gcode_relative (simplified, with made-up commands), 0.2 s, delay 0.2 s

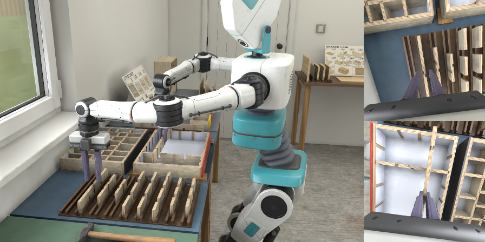R 450 56 83, 0 -1 -100, 98 20 0, 9. L 546 462 68, 0 0 -100, -98 -19 0, 30. Base. Camera -151 1438 666, 33 -89 -32, -94 -35 0

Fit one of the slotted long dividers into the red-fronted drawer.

T1 G91 G1 X0.1 Y-0.1 Z-0.4 A0.0 B0.0 C0.0 S0.2
